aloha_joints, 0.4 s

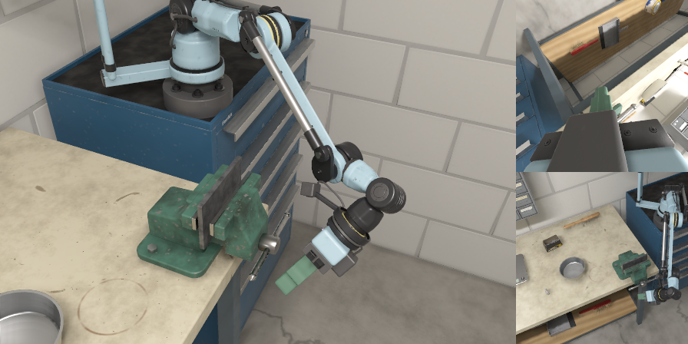R joints -14 82 125 -41 104 -27, 519 -9 6, -8 -68 -73, 61 -61 50, 0. Camera 981 -264 639, -73 31 -61, 37 93 3
[-0.248, 1.428, 2.179, -0.717, 1.815, -0.473, 0.00]

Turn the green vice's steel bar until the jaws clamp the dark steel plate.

[-0.228, 1.436, 2.176, -0.754, 1.869, -0.491, 0.00]
